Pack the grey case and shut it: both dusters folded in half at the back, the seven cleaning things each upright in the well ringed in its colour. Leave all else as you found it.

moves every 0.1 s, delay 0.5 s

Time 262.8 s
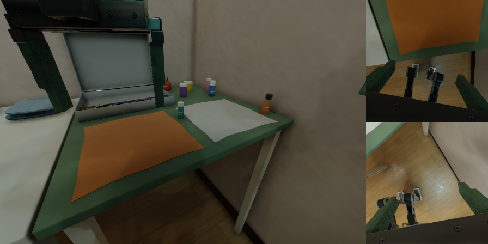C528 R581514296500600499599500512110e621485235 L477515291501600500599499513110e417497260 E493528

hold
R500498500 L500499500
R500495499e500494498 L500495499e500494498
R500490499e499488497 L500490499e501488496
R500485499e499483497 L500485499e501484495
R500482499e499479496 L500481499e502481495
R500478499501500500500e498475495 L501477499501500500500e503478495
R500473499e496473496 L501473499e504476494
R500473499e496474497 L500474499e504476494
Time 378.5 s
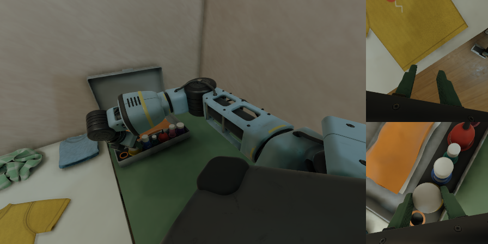C537 R450609349514588545596500470049e515546343 L397581211484598513594519472037e401538128 E447537

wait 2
R500497500
R500490500
R500480500
R501469500
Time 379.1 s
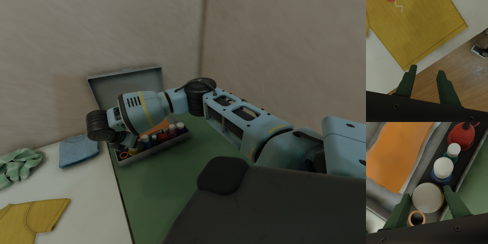C537 R450609349514588545596500470059e515546343 L397581211484598513594519472037e401538128 E447537

R509465501500502500500
R523469504499503500500e521483508
R537478507499504500496e534485512 L500500499
R548488508500506500500e541485512
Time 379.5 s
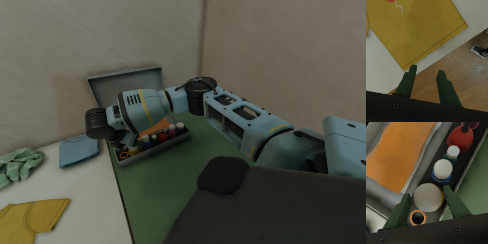C537 R450606349514588545596500471059e515545343 L397581211484598513594519472037e401538128 E447537

R553495509500507500500e546489511
R554496509499507500500 L500500499
R554499509499507499496
R554497509499507500500 L499500499
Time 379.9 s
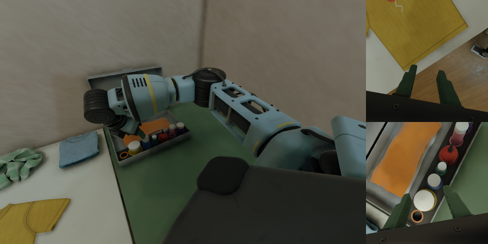C537 R456593351515589544595500468058e520539345 L397581211484598513594519472037e402538128 E447537

R552497509499507500500
R549497508500506500500
R539498507500505499497 L500500499
R527499505500504499500
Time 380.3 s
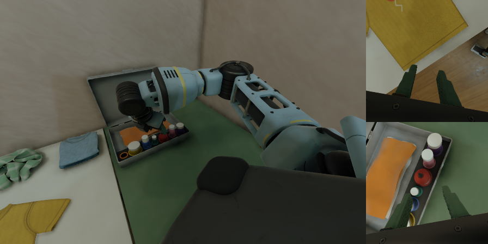C537 R479591354519589542591500459051e540536350 L397582210484598513594519472037e402539127 E447537

R514499502
R505499501
hold
hold
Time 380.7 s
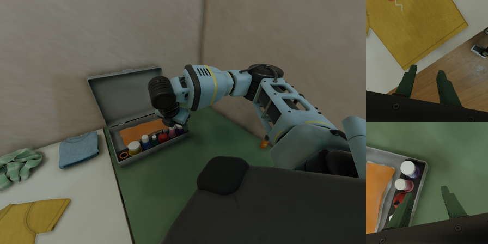C537 R501589357522589539587501451048e562538350 L397582210484598513594519472037e402539127 E447537

hold
B501502498
B503509491
B505517483
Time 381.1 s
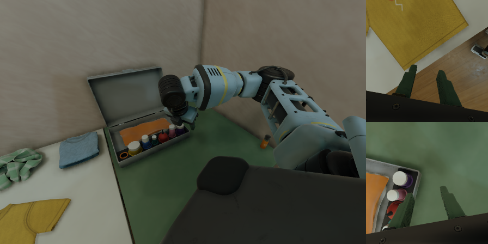C537 R506589358523589539586500448048e569539349 L397582210484598513594519472037e402539127 E447537

B507524477
L498501499500499500500 B508527475
B507524478
B505517484
B502508492
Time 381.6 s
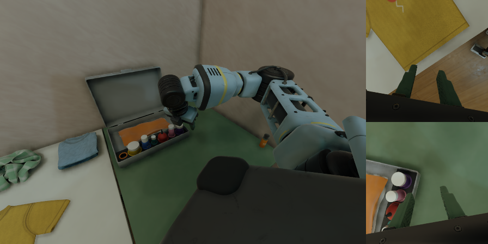C537 R506589358523589539586500448048e568539349 L396581210483598513594520472037e403539126 E447537

L502499501
hold
hold
hold
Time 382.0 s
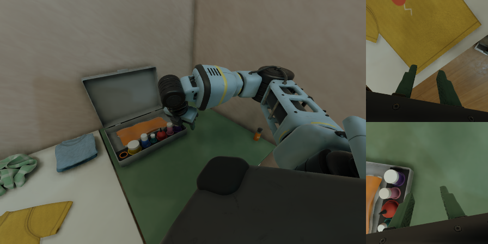C537 R506589359524589539586500448048e569539350 L397582210483598513594519473037e403539127 E447537

hold
hold
hold
R507501501500501500500
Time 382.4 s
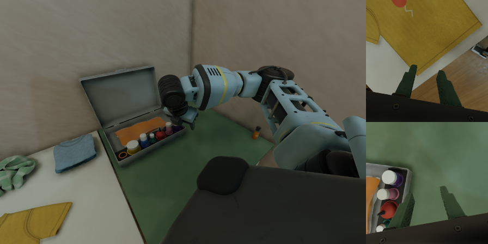C537 R506589358523589539586500448048e568539349 L397582210483598512594520473037e401539127 E447537

R515502502500502500500
R528503505500503500500
R540504507500505500500
R549505508500506500500
R553506508500507500500
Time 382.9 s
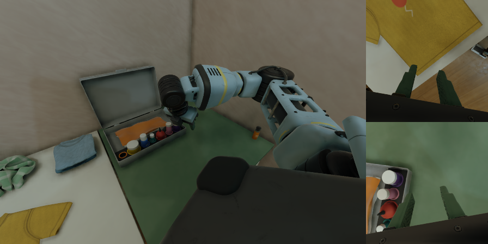C537 R506589358524589539586500448048e569539349 L397582210483598512594520473037e402539127 E447537

R554506509500507500500
R554506509500506499500
R553506509500506499500
R553506508500507500500e538511465
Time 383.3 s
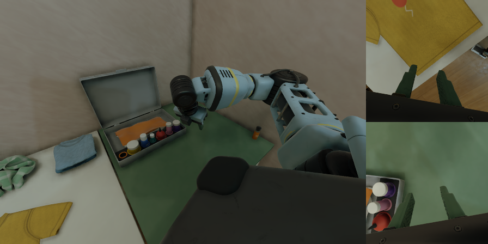C537 R518590360525589538583500444048e580541346 L397582210483598513594520473037e402539127 E447537

R554505508500507500500e534512464
R553506508500507499500e532505465
R553507509500507499500e527498466
R553506509501507499500e524497465
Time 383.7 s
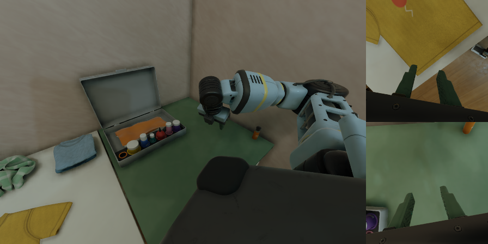C537 R541593364529589535577500437048e601545334 L397582210483598513594520473037e402539127 E447537

R550505508501506500500e520499468
R545504506500505500500e515502473
R532503505500504499500
R520502503501503499500
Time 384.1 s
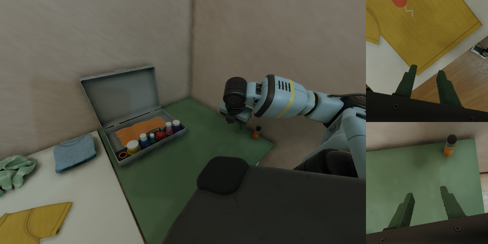C537 R564595367532589532570500429048e616549319 L397582210483598513594520473037e402539127 E447537

R508501502
hold
R500500500
hold
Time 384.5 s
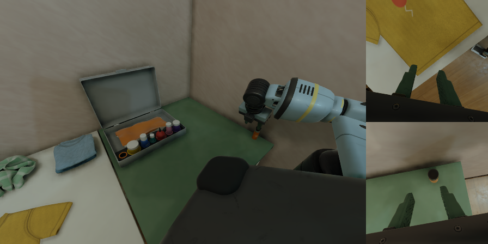C537 R586597371536589529564500423048e625549306 L397582210483598513594520473037e402539127 E447537

R500501500
R501504500
R503508501
R505515503
R506522504
R506525504
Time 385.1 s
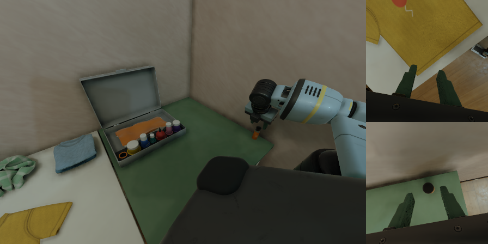C537 R591598372537588529562500421048e626549303 L397582210483598512594520473037e402539127 E447537

R506524504e500504500
R505518503e500504500
R503511502e500503500
hold
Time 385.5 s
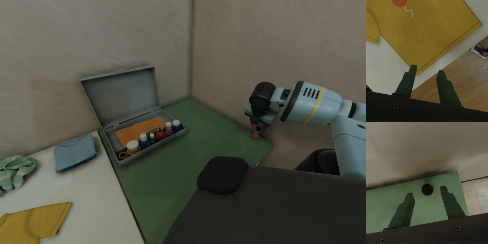C537 R592602372537588529562500421048e626549303 L397582210483598512594520473037e402539127 E447537

R500501500499499500500
hold
R500500500500500500500
hold
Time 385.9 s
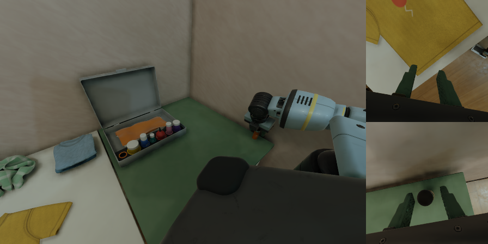C537 R595611374537588529562500421048e626549303 L397582210483598512594520473037e402539127 E447537

R500500500500500500460
R500500500500500500460
R500500500500500500460
R500500500500500500468
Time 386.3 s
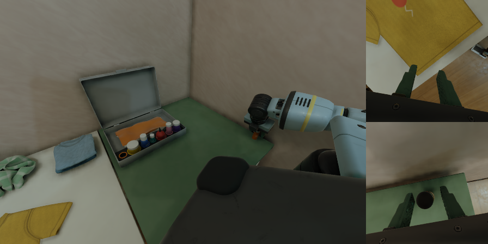C537 R595613374537588529562500422048e626550303 L397582210483598512594520473037e402539127 E447537

hold
hold
R500499500
R500494500
R499486499
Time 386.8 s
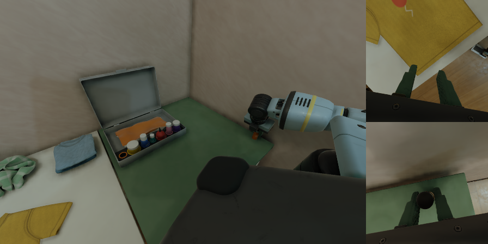C537 R595613374537588529562500421023e626550303 L397582210483598512594520473037e402539127 E447537

R499475499
R496466499
R483466497500499500500e497498507
R468472494500498500500e493501515
R457483492501498500500e489500522
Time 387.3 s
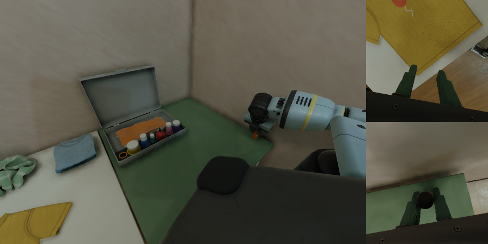C537 R595611374537588529562500422023e626550303 L397582210483598512594520473037e402539127 E447537

R451492490500497500500e483499529
R449495490500497500500e480493532
R448497490500497500500e477489534
R448498490500497500500
